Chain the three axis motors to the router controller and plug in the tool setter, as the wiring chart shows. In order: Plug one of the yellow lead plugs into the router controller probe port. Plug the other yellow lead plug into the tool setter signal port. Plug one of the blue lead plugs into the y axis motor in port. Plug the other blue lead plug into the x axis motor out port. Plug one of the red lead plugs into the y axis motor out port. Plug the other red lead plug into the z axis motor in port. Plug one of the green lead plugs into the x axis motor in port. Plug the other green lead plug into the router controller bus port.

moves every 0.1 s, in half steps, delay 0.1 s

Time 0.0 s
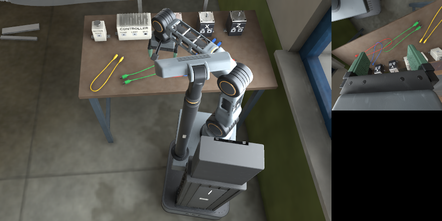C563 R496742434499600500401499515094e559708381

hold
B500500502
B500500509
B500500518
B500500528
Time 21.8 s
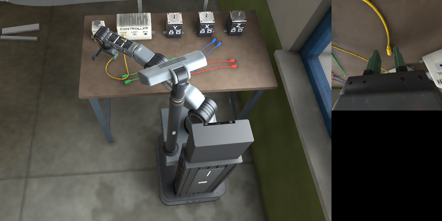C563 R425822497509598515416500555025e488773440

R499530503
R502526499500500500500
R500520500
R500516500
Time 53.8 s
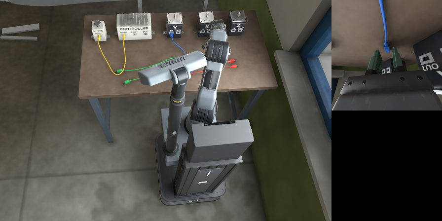C563 R581823524527592529426501567025e554738437

R499528498
R500520500
R500510500
R500504500
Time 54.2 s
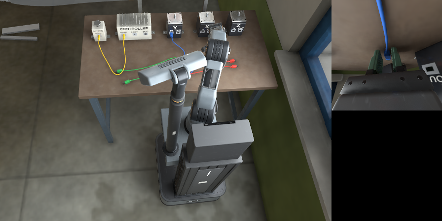C563 R581828524527592528426501567025e554739438

hold
R500500500501500502475
hold
R500500500500500500500
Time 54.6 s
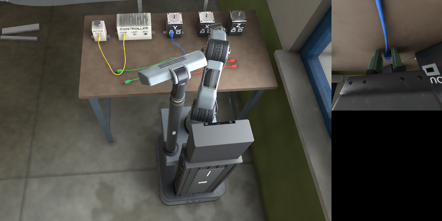C563 R581828524526592529426500567025e554739439

hold
hold
hold
hold
hold
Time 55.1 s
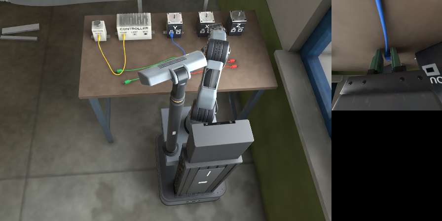C563 R581828524526592529426500567013e554739439

hold
hold
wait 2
R500488500
R500474500
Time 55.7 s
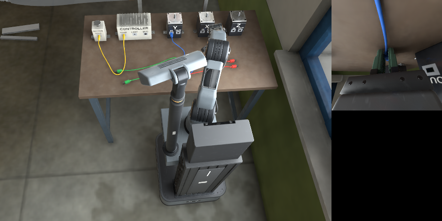C563 R581827524526592529426500567012e554738438

R498448496505496506500
R494430492511492512500
R489434483518484527500
R483448480527476538500
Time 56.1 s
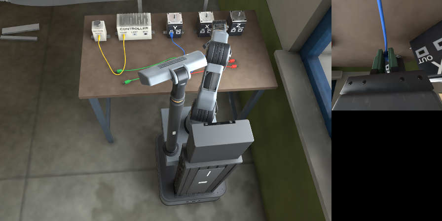C563 R580815522515592537422487562012e554734429

R482456478530472545500
R480460479529472548500
R480466483527472551500
R478472489525468557500
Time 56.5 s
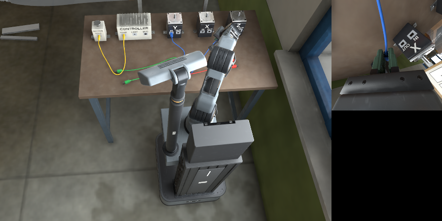C563 R575806517475580555423449539012e556731420

R476476497523466562500
R474484507521466566500
R473492514517468568500
R473500518514468570500
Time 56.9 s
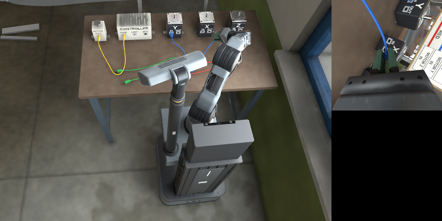C563 R570802518431549554449415512012e565736429

R474510525511468569500
R479532533506470564500
R484552538502474555500
R489558535499482537500
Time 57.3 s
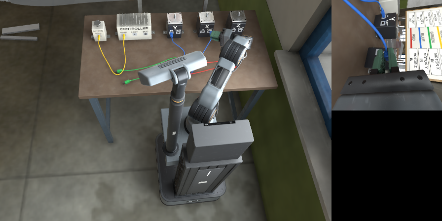C563 R566807525408509537490400499012e576753448

R494550528499490519500
R498532514498496510500
R499516507
hold
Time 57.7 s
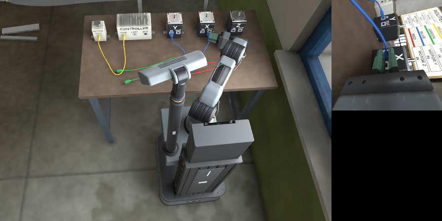C563 R566815529406500533500400500012e579762456

R500502500
hold
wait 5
R503502501
R505504502
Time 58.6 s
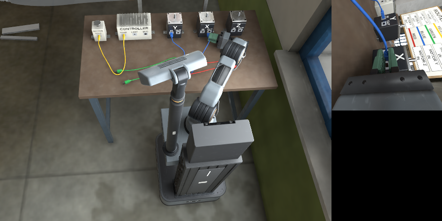C563 R566815529406500533500400500012e579762456

R508506503
R507506505
R507504505
R507504505
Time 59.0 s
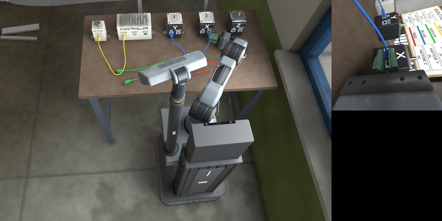C563 R567816529406500533500400500012e580764456

R506506508
R505506509
R503502510
R501498511
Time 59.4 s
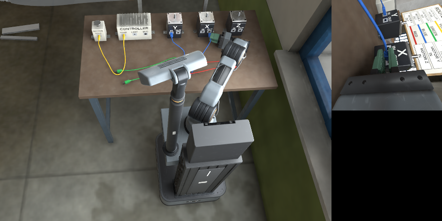C563 R568817531406500533500400500012e581766457

R499500512
R499500512
R498500514
R497500515
